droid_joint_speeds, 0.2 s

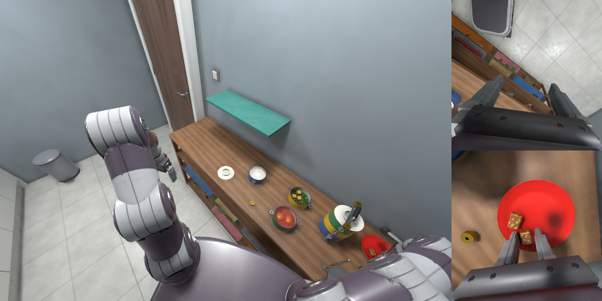R joints 55 78 9 49 0 43 78, 369 -620 21, 1 -1 -100, 73 -68 1, 34. L joints 43 15 19 107 0 40 -43, 322 432 268, 0 0 -100, 0 100 0, 94. Torso joints 787. Base. Camera 19 24 865, 66 22 -71, 31 -95 0

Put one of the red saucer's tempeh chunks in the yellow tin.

[-0.01, 0.01, -0.01, -0.02, -0.01, 0.02, 0.01, 0.64, 0.00, 0.00, 0.00, 0.00, 0.00, 0.00, 0.01, 0.00, 0.000, 0.000, 0.000, 0.00]
